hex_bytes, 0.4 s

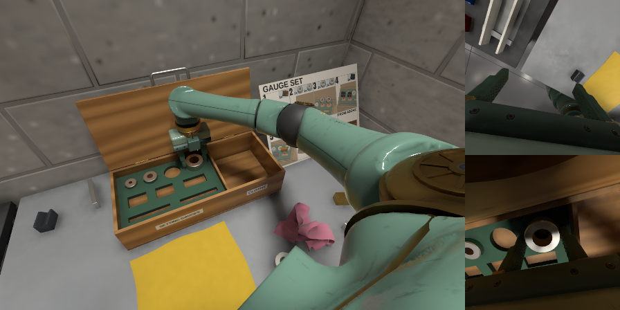R -123 511 492, -1 100 0, 92 1 39, 57. L -443 329 -39, 1 100 0, 74 0 67, 110. Base. Head -42 45. Camera 608, 0 71 71, 100 0 0

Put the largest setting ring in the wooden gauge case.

7FE7FD849800800800925800800800800800800000800800800800800
